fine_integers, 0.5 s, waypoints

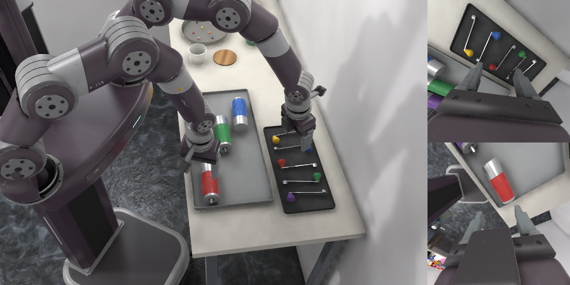R 312 107 143, 0 0 -100, 98 20 0, 68. L 512 337 138, 10 12 -99, 83 -56 2, 68. Base. Camera 627 -462 1092, -27 56 -79, 90 44 0
31237,10673,14265,19902,24304,-58,6800,51184,33708,13847,-27155,-14471,-2301,6800,0,0,0

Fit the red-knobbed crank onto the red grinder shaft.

32424,12709,7462,15453,27361,-19,6800,54763,32955,5773,-29513,-8693,-2592,6800,2,-7,-1
